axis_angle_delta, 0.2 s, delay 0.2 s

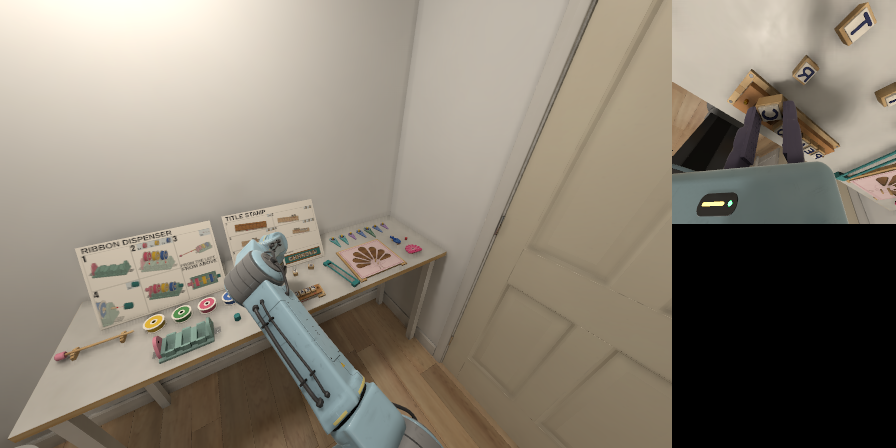R 706 47 70, 3 10 -100, 83 -55 -3, 26. Camera 19 142 729, 76 -41 -50, -47 -88 0

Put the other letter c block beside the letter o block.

position: -3.4 -1.9 -0.6; rotation: 0.10 -0.02 0.99 29.5; gripper: 2.0
